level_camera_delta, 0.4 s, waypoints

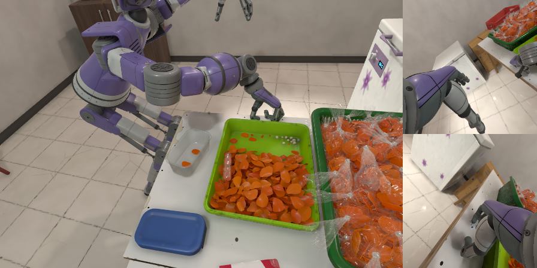R 178 572 664, -13 96 -24, 98 10 -15, 23, tips 17 20 107, 17 73 107, 6 44 74, -10 40 66. L 91 291 957, 0 100 0, -98 0 21, 96, tips 15 12 123, 21 -106 124, 4 -106 125, -13 -107 122. Camera 1322, -6 67 74, 100 9 0

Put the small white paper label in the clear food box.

R516495494524508489501t500500500i500501500m500500499r500500500 L500500500
